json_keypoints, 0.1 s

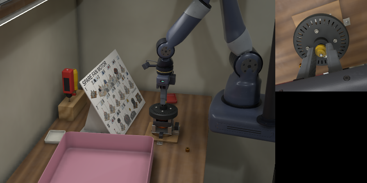R 361 112 158, 0 0 -100, 14 -99 0, 21. Base. Camera -75 1651 912, 31 -86 -41, -94 -34 0
{"arm": {"points": [360.7, 111.7, 278.5, 358.4, 132.0, 158.5, 364.0, 91.6, 158.5]}, "base": [0.0, 0.0, 0.000]}

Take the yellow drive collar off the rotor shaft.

{"arm": {"points": [360.5, 111.5, 284.0, 359.7, 121.7, 164.0, 362.5, 101.8, 164.0]}}
